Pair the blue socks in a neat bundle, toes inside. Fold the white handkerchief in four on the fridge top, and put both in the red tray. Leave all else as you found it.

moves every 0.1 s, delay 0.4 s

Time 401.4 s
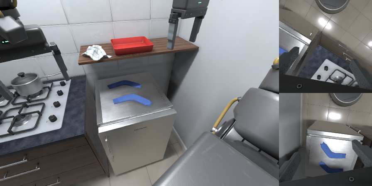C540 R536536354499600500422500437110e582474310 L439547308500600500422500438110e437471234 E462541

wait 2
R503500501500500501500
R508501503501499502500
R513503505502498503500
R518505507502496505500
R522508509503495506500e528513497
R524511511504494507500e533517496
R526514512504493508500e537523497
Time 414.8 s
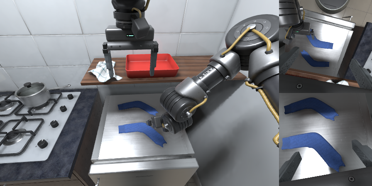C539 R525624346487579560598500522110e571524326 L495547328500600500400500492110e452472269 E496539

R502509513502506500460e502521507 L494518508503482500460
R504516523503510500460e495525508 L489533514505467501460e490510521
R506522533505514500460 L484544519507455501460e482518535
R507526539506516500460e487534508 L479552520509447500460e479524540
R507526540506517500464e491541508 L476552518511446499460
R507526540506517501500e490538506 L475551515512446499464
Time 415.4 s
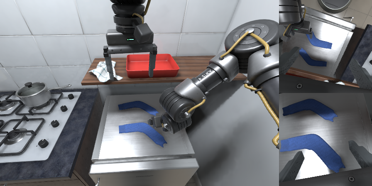C539 R525625348488578561598500520097e571528328 L494549329500600501401500485109e451472271 E496539

R507524539505514501500e491533505 L475548511514447498500
R504521540504510502500e504534502 L475546508515449497500
R502519541503506503500 L474543507516451495500
R500517541502503504500 L475540505517454493500
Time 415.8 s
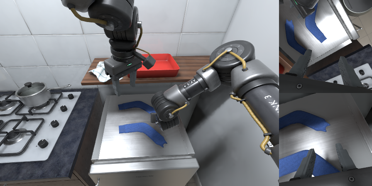C539 R528636363503573568600499497037e568541330 L486570337495599512437506423052e444481285 E496539

R498514539502500504500e512521499 L476537503519456491500
R498510529501499503500e511519498 L477534500519458489500
R499506519e506512499 L479531499519460487500
R498502509501499502500e501503499 L483528498519463485500
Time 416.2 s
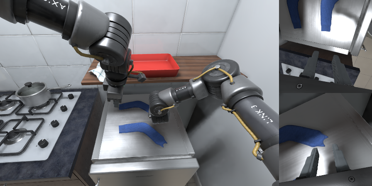C539 R530645380512570570598502481030e567554332 L476589341485596525504525403030e440490296 E496539

L485526496520465483500e496526518
L489523495519467480500e494529518
R500499500500500500500 L492521494518469476500e497525514
R500499501 L496518494517473474500
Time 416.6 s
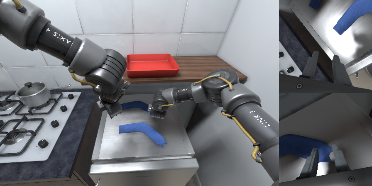C539 R529650391510570571598506480030e570561331 L467602342481591537555541427030e438499303 E496539

L499519496516475474500
L503521507514480479500
L504526522513484485500
L504531538512489492500
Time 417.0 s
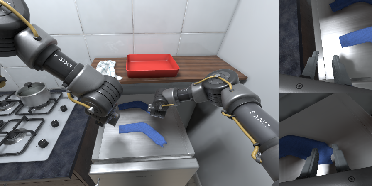C539 R529650393509569572598507481030e571561331 L461614340483583553593532480030e436509310 E496539

L504535550511492498500e506551516
L503536555510493501500e502555514
L502535555510494502500e493561512
L501530554508495501500e482560510
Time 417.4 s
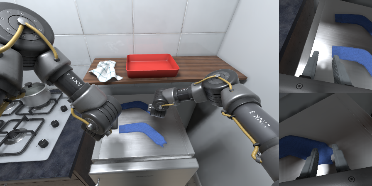C539 R529650393509569572598507481030e570561332 L462623343489575566599504512030e440520315 E496539

L499524552506496500500e474553504
L497517550504498499500e473540502
L496512549502500498500e477529498
L496509549501501498500e485521498
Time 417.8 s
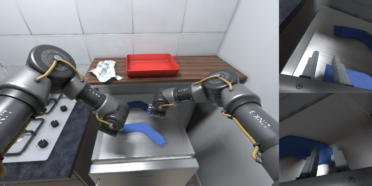C539 R529650393509569572598507481030e570561331 L463635361483566573597500522030e440542321 E496539

L497508548501501497500e495515499
L498507546501501497500e502518498
L498507543501501497500e505519498
L498505534
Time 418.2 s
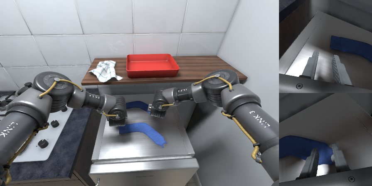C539 R529650393509569572598507481030e571561331 L463646384479560577596498527030e431560322 E496539

L499502523
L501500512
hold
hold
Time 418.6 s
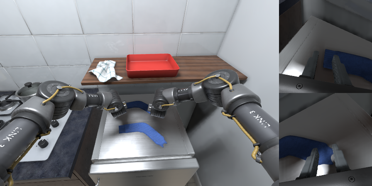C539 R529650393509569572598507481030e570561332 L461649403481560577596494528030e431567321 E496539

hold
hold
R500503499 L500503500
R500507499 L500507499
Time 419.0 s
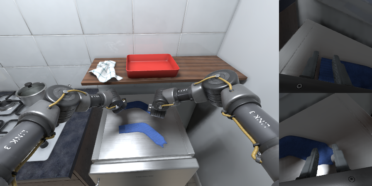C539 R529650393509569572598507481030e570561332 L461650409482560578596494527030e434570321 E496539

R500513499 L501513498
R499518499 L502517498
R499521499 L502520498
R499520500 L502520498e503521496
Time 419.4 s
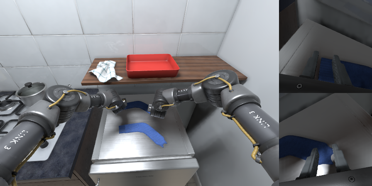C539 R529651393509569572598507481030e570562332 L461651409483560578596493527030e434570321 E496539

R499516499 L501515499e500517496
R500510499 L500510499
Re502506499 L500504499500500499500
hold
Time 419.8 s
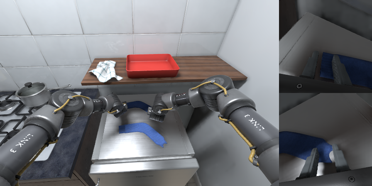C539 R529657393509569572598507481030e569566331 L461657408483560578596493527030e436575320 E496539

hold
R500504500
hold
hold
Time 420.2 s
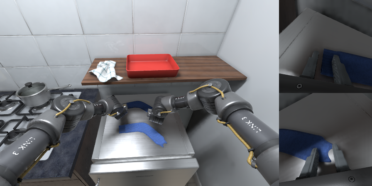C538 R528661394509568572598507481030e568570331 L462661409483560578596493527030e436580319 E496539

R497504500498500501470 L503504500499500500470
R493504501 L507504501
R491504501499500501500 L509504502
R491504502 L510504503
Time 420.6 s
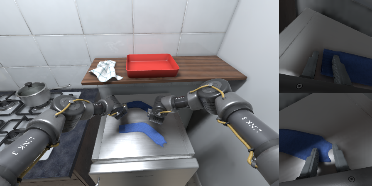C538 R528661394509568572598507481030e568570331 L462660409483560578596493527030e436580319 E496539

R496504501
R498503500 L502503500
R500498498498500499500 L502499498498500500500
R501491494498500498500 L503492495498500501500
